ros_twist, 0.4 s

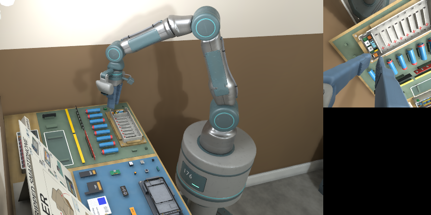R 350 -369 62, 8 5 -100, 91 40 10, 18. Base. Camera 1198 658 958, -63 -55 -55, -71 69 13

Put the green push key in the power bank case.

twist: {linear: {x: -0.016, y: -0.017, z: 0.003}, angular: {x: -0.65, y: -0.36, z: -1.03}}
gripper: {position: 0.018}
cmd_vel: {linear: {x: 0.000, y: 0.000}, angular: {z: 0.000}}
